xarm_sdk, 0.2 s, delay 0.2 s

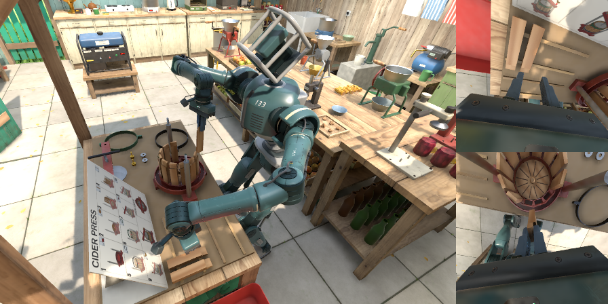R 331 -64 261, 10 4 -99, 41 -91 1, 9. L 531 360 136, -15 -18 -97, 9 -98 17, 35. Base. Camera 621 760 846, -36 -68 -64, -90 43 5
right.set_servo_cartesian([331.3, -63.9, 261.5, 179.6, -5.9, 24.2])
right.set_gripper_position(68)
left.set_servo_cartesian([531.2, 360.4, 135.7, 169.9, 9.6, 3.5])
left.set_gripper_position(269)
base.move(0.0, 0.0, 0.0)

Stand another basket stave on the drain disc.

right.set_servo_cartesian([396.9, -99.2, 226.5, 179.9, -1.6, -15.5])
right.set_gripper_position(0)
left.set_servo_cartesian([559.6, 398.2, 79.1, 179.1, 0.8, -0.1])
base.move(-0.1, 0.1, 0.0)
